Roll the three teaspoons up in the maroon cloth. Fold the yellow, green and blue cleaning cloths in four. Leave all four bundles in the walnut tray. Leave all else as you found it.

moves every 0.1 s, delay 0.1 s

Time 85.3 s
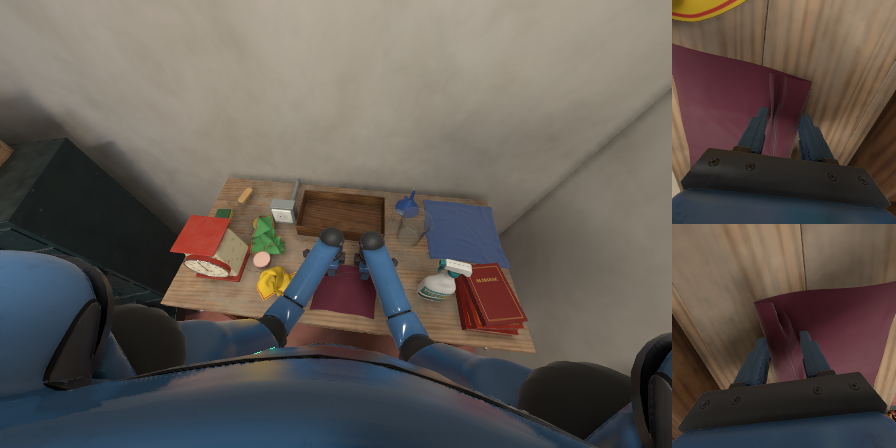C557 R521709330500600500488500401045e543651253 L490709334500600500511500599044e451651264

R504492471 L487492473
R504495470 L487496473
R503500470 L488500473
R502504470 L489504473
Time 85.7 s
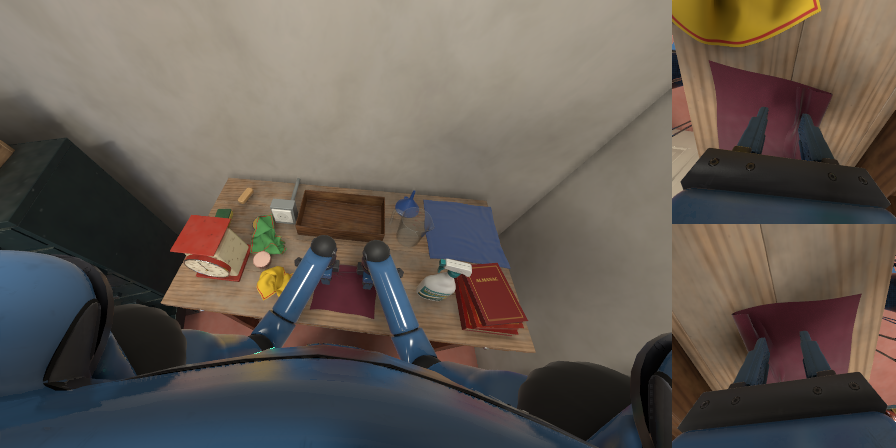C557 R523705318500600500488500401045e546652242 L484705323501600500511499599044e445652253

R502507470500500500500 L490507473
R502509470 L490509472
R502510469 L490509472
R501509471 L491509474
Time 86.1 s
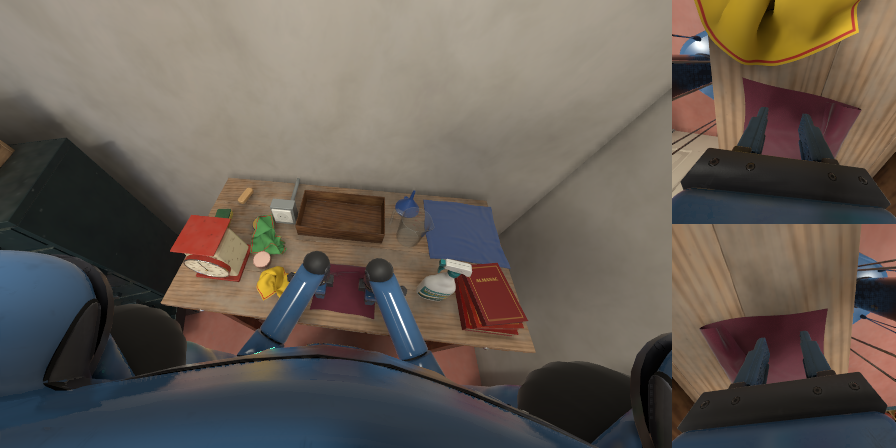C557 R524708305500600500488500401045e550653229 L479708310501600500511500599044e438652242

R501507478 L493507481
R501504487 L496504489
R500502494 L498502495
hold
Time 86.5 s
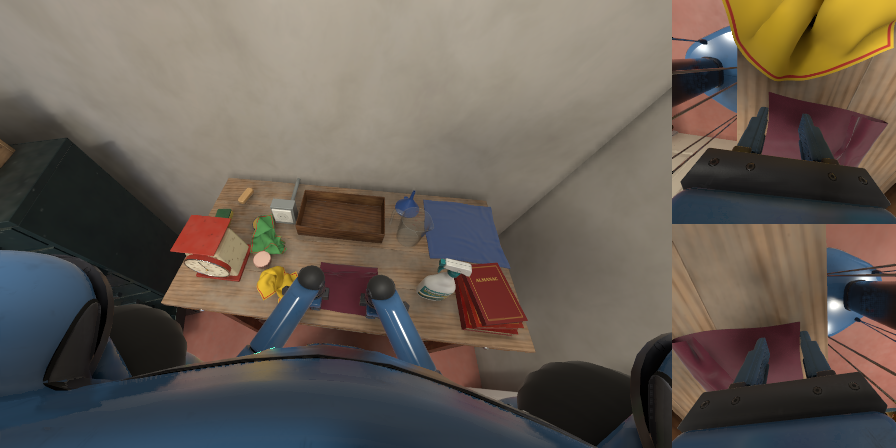C557 R524711295500600500488500401045e554651221 L476711302501600500511500599044e433651234

hold
hold
R500501500500500500488 L500501500500500500488
R500503500 L500503500
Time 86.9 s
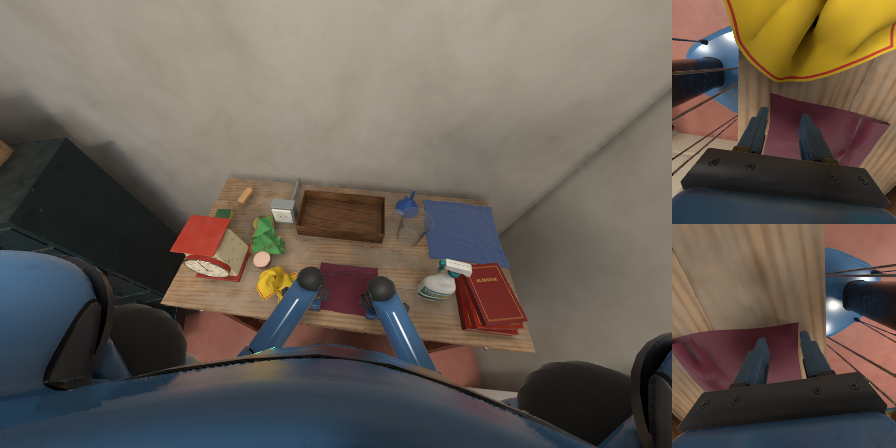C557 R524711294500600500488500401045e554651221 L476711302501600500511500599044e433651234

R499505501 L500505500500500501500
R499507501 L500508500
R499509501 L500509500
R499508501 L500508500
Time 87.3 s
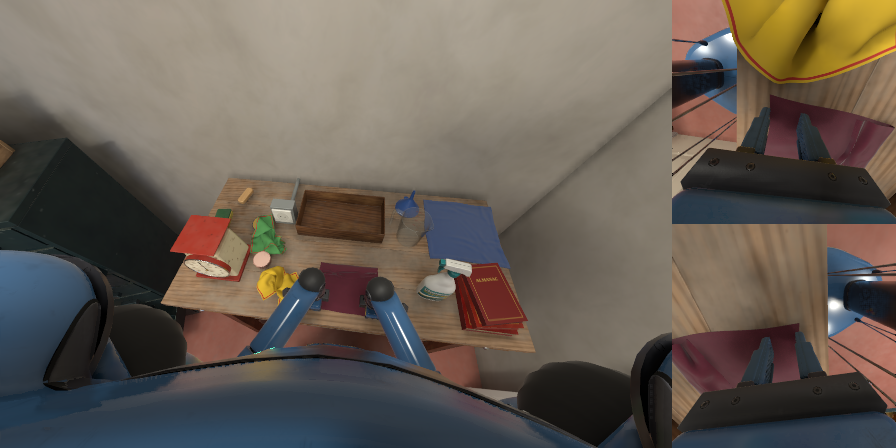C557 R524714295500600500488500401033e554651221 L476714302500600500511500599032e433651234

R500506501 L500506500
R500503500 L500503500
L500501500
hold
